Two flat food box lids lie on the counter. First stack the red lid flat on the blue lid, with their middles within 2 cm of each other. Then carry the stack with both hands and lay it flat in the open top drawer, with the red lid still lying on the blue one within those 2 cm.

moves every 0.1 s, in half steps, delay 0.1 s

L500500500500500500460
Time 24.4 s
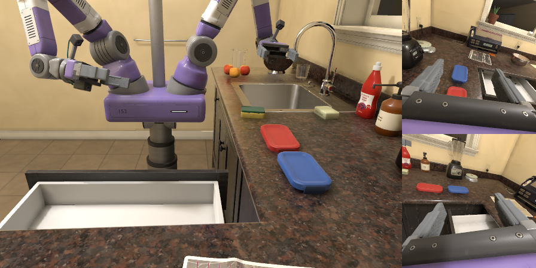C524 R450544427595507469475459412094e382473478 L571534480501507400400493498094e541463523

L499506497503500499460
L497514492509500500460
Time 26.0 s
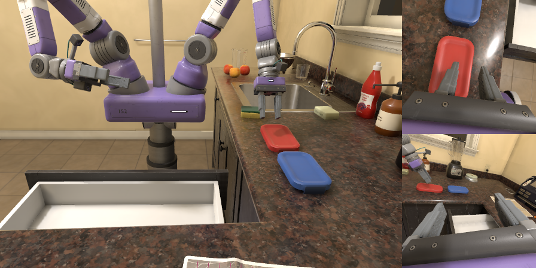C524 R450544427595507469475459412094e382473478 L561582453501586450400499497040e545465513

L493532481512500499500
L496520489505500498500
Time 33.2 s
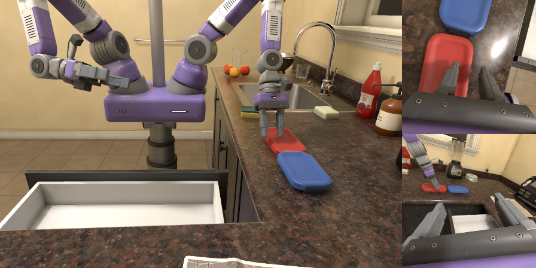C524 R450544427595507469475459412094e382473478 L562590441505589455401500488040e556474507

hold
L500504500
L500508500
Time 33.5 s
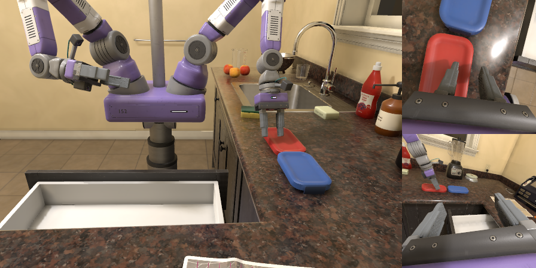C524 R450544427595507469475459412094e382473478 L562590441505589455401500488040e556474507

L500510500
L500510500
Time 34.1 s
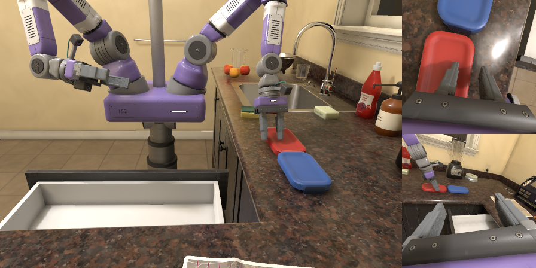C524 R450544427595507469475459412094e382473478 L562593441505589455401500488040e560477507

L500506500
L500500500
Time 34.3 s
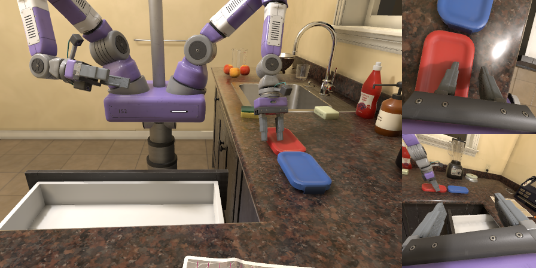C524 R450544427595507469475459412094e382473478 L562593441505589455401500488040e560477507

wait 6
L500500500500500500460
hold
hold
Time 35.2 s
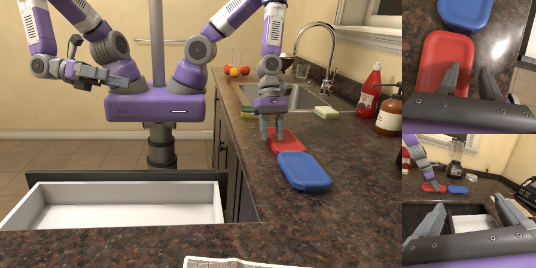C524 R450544427595507469475459412094e382473478 L562593441505589455401500488040e560477507

hold
hold
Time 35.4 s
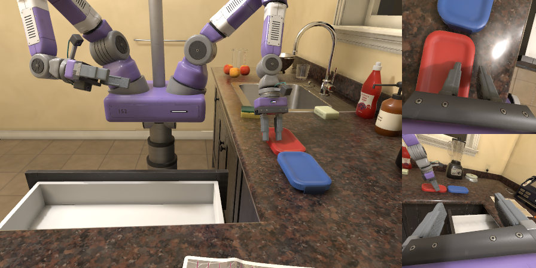C524 R450544427595507469475459412094e382473478 L562593441505589455401500488012e560477507

hold
L500498500
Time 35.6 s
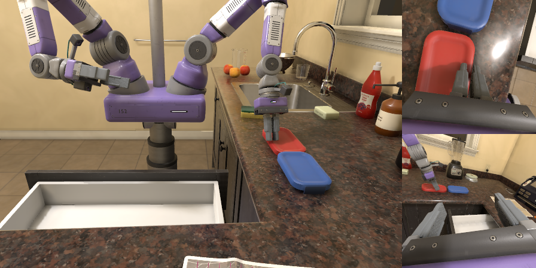C524 R450544427595507469475459412094e382473478 L562593441505589455401500488011e560477507

L500492500
L500484500
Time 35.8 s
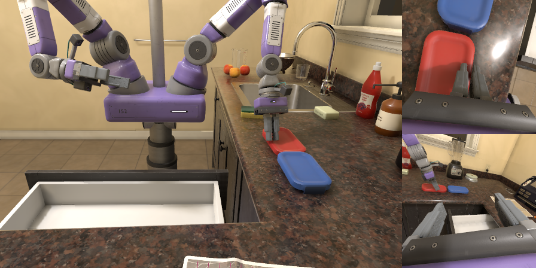C524 R450544427595507469475459412094e382473478 L562593441505589455401500488011e559476507

L500470500
L499460502
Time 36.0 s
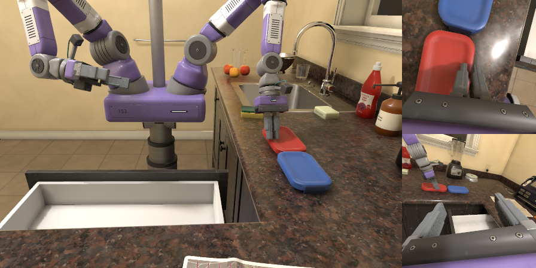C524 R450544427595507469475459412094e382473478 L562591441505589455401500488011e556473507

L499458502
L500462500
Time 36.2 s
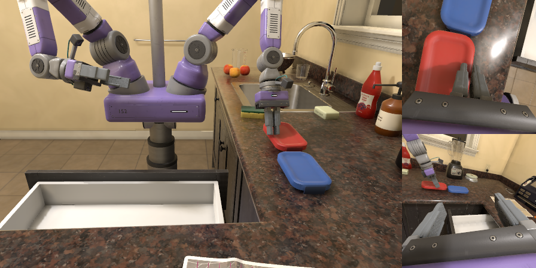C524 R450544427595507469475459412094e382473478 L562585441505589455401500488011e550469507

L501472498
L501482498
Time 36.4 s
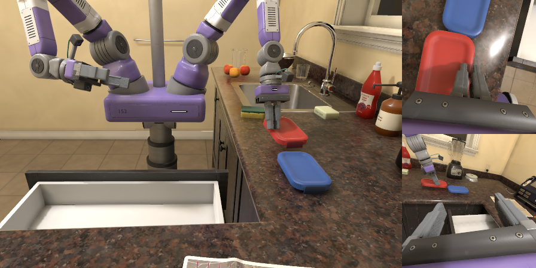C524 R450544427595507469475459412094e382473478 L562582441505589455401500488011e546466507

L500492500
hold
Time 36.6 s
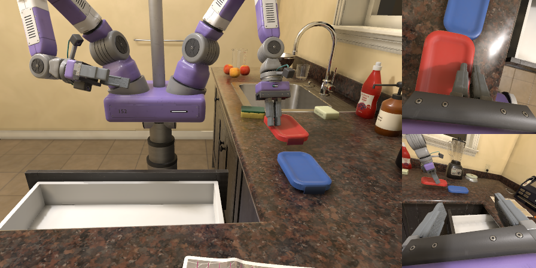C524 R450544427595507469475459412094e382473478 L562580441505589455401500488011e544465506

hold
L500500487
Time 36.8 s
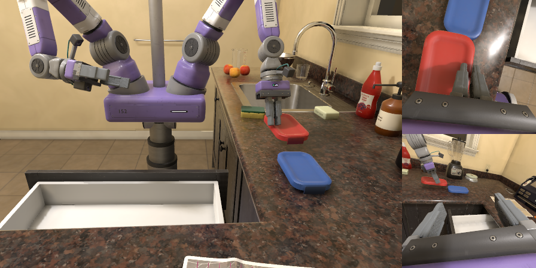C524 R450544427595507469475459412094e382473478 L562580441505589455401500488011e544465506

L499500471498502499500
L499500446498504499500
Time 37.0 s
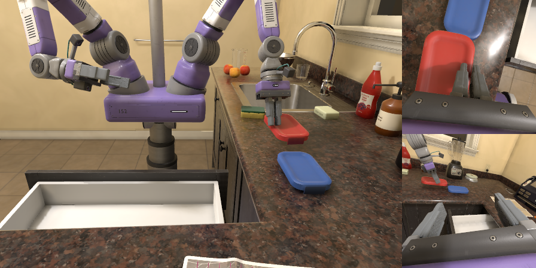C524 R450543427595507469475459412094e382473478 L562580439505589455401500488011e544466504

L502500426498504499500
L500500407496506500500
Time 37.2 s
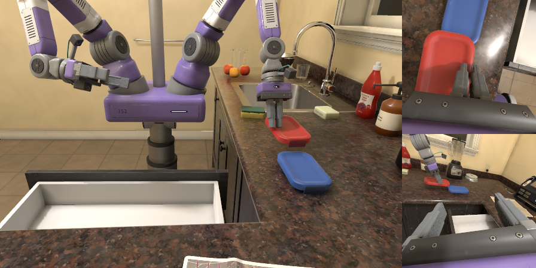C524 R450543427595507469475459412094e382473478 L562580432504589454400500490011e544467498

L499500395494506499500
L501500396495506497500
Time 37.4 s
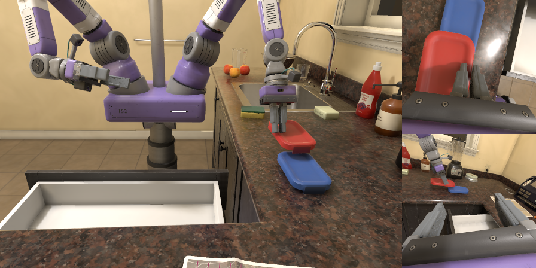C524 R450544427595507469475459412094e382473478 L562581422503588452400500492011e543470490

L500502402496506498500
L498506420496504500500
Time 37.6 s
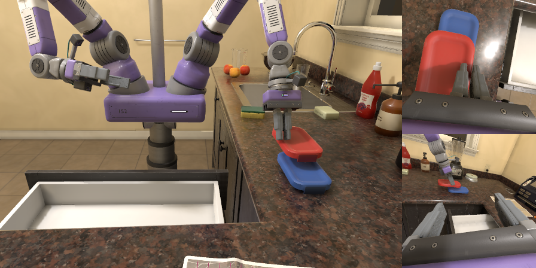C524 R450544427595507469475459412094e382473478 L562581410503587451400500495011e541473482

L500510440
L501508465
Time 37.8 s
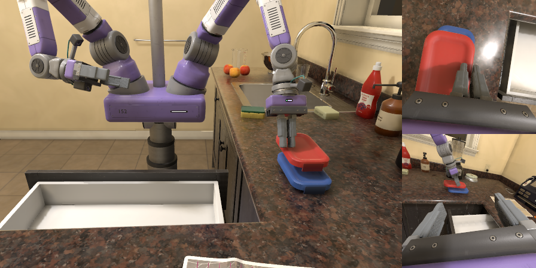C524 R450544427595507469475459412094e382473478 L562582402502587450400500496011e541476477

L500506482
hold
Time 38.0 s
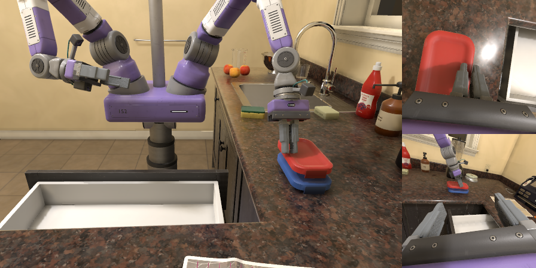C524 R450544427595507469475459412094e382473478 L562583399502586450400500496011e540477475

hold
L502500501
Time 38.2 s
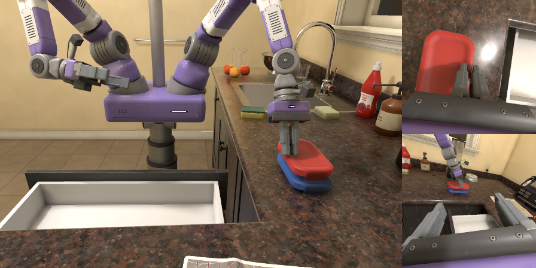C524 R450544427595507469475459412094e382473478 L561583398502586449400500496011e540477475

hold
R500500500500500500476 L500502500
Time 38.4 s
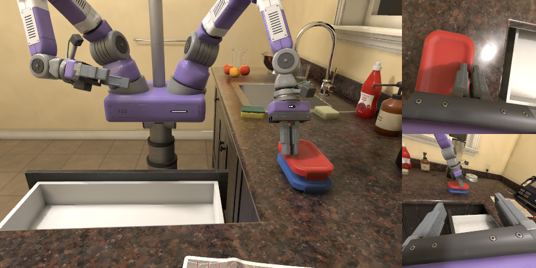C524 R450544427595507469475459412094e382473478 L562583398502586449400500496011e541477475

R507504499501500503500 L500508500
R514508498502498505500 L500514500
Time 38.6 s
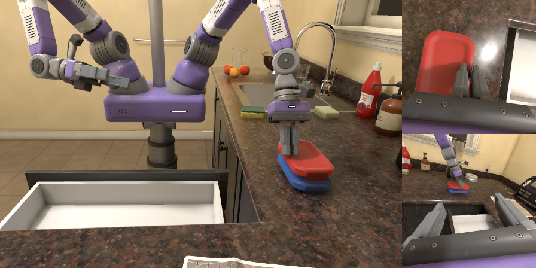C524 R451544427595508470475459412093e382473478 L562584398502586449400500496011e541478475

R526512497503498508500 L500518500
R535518497506498512500 L500518500
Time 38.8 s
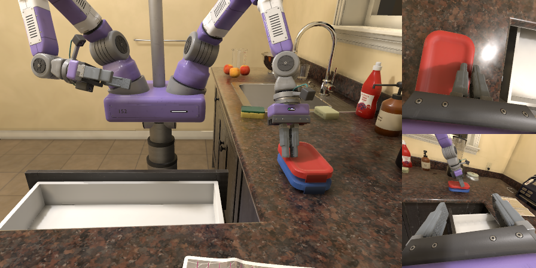C524 R453545427595511470477459412072e384473477 L562586398502586450400500496011e542479474

R544524496507496514500 L500514500
R550526493507496517500 L500510500
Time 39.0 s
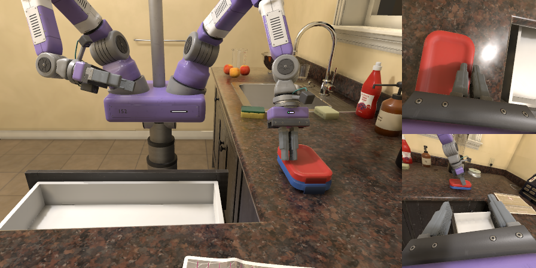C524 R458548426595517472480460410070e386473475 L562587398502586449400500496011e543480474

R552528494508496520500 L498508499
R550528493508496520500 L499506502500502500500
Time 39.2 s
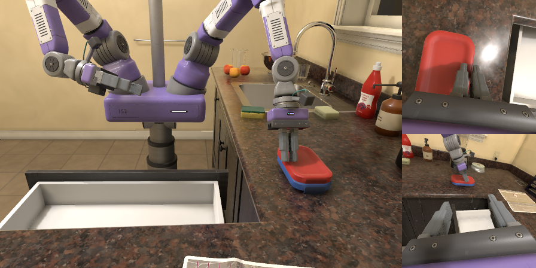C524 R464551426594524474485462409070e389473474 L562588398502586449400500496011e543480474

R550528493507494517500 L498506504500504500500
R552528494507494517500 L499506506502506501500
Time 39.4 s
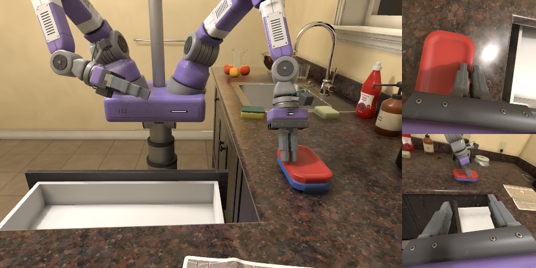C524 R471555425592533478491465407070e392473471 L562588398502586449400501498011e544480474

R552526494508496520500 L497506512502512501500
R552526494508496520500 L495506520501518503500
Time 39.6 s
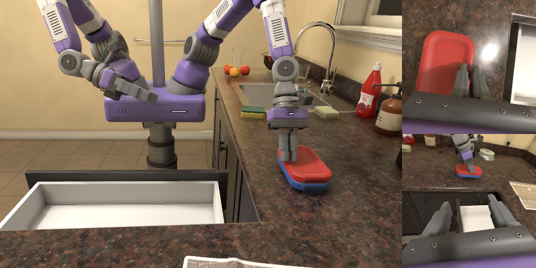C524 R475557424590538480494466406070e395473469 L561588399500586449400501501011e545480475

R552526494507496519500 L495506524501524503500
R552528494507496519500 L495506529502528501500
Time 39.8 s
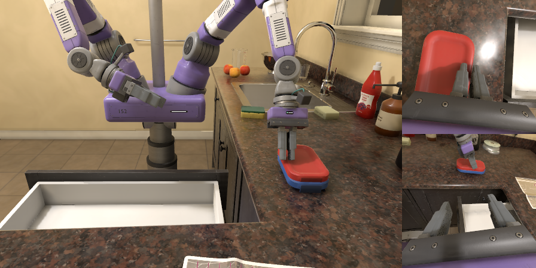C524 R481560423588545483498469405070e399474467 L561588402495586449400500510011e548481478

R550526493507496517500 L493506532502532501500e531506528
R549526495507496517500 L493506534502534501500
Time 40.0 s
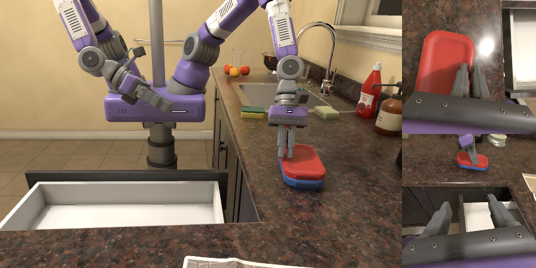C524 R487563423585551486501472404070e404475464 L560588405490586450402501521011e551481481

R549526495507496519500 L494506537502536501500
R550526493507496519500 L494506537502538501500
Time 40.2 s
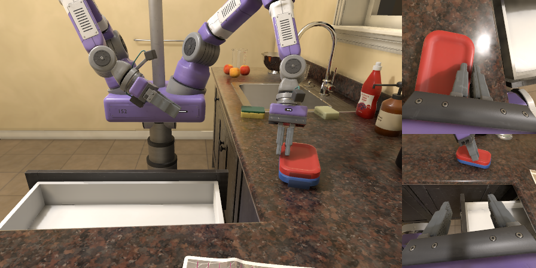C524 R492566422581558489505475403070e409475462 L559588409483586452406501534011e554481484

R550528493509496518500 L496504536502536501500
R550528493509496518500 L496504536502536501500
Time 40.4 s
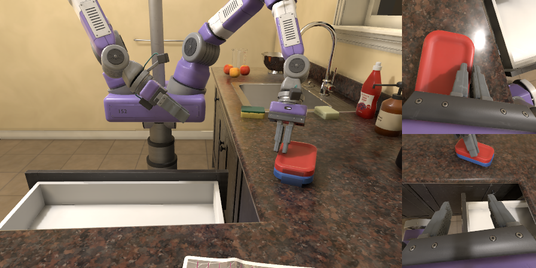C524 R498569421577563493508479403070e416476460 L559588412477586455412501547011e555481486

R550526493507496519500 L499506535502536501500
R549524495507496519500 L499506535502538501500
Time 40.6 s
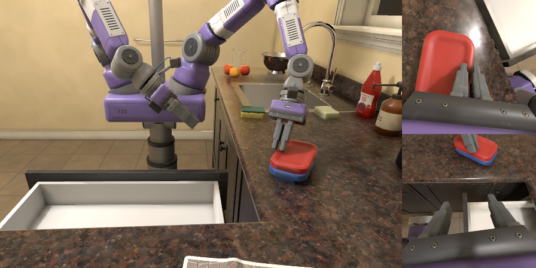C524 R505573420571570497512483402070e425477460 L559588417470586459421501561011e557482487

R549526495507496517500 L499506535502538501500
R549526495507496517500 L499506535502536501500
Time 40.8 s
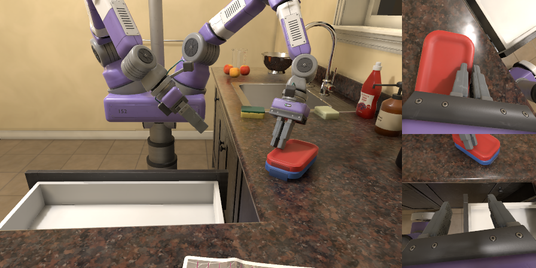C524 R509575420568573499515486402070e434479460 L559588420465586463428501569011e558483488

R549526495507496519500 L500506533502536501500
R549526495507496519500 L502506534504536502500
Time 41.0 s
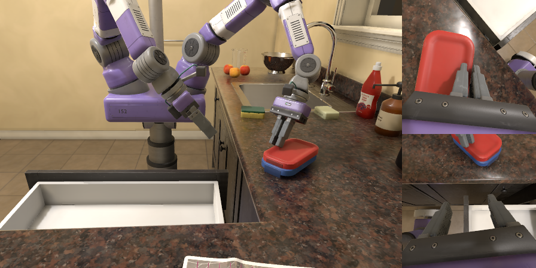C524 R516579419561579504518491402070e443482461 L559588424460586469441501581011e559483489

R549526495507496517500 L502506532504536502500
R547526494507496517500 L503506530502536501500
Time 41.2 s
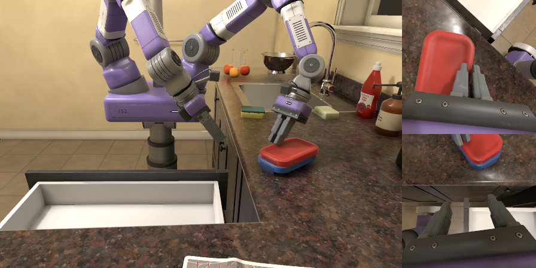C524 R520581419557582506520494402070e452486462 L559588426456586474449501586011e560484488

R545526493507496514500 L504506529502534501500
R543526494506498512500 L503506526503530499500
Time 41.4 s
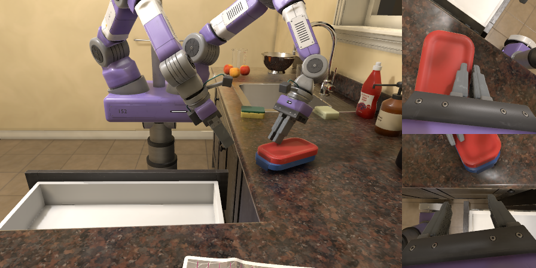C524 R525584418552585510521498402070e459491462 L559588429453586479461501592011e560485488

R536528495 L503506521503526499500
R531528495501500503500 L502506519502520501500
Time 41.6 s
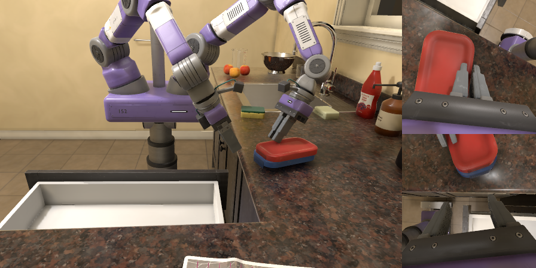C524 R530588418549586511522500402070e463495462 L560588432451586485472501596011e561486488

R527524495 L500506513502514501500
R524522496 L503504508503510499500
